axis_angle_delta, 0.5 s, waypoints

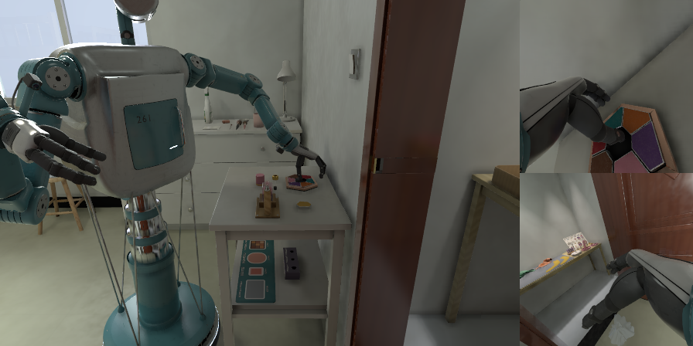R 424 -366 330, 54 66 -53, 80 -60 6, 96, tips 15 -12 123, 21 106 124, 4 106 125. L 450 464 38, 13 6 -99, -86 -50 -15, 65, tips 15 -6 125, 24 -86 125, 7 -86 126. Base. Camera 917 -629 485, -51 79 -34, 84 54 -2

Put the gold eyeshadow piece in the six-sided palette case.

right position: 0.0 0.0 0.0
left position: 4.7 -14.0 2.8; rotation: -0.18 -0.23 0.96 19.0; gripper: 7.2; thumb: 0.0 0.3 0.0; index: 0.0 -0.3 0.0; middle: 0.0 -0.4 0.0
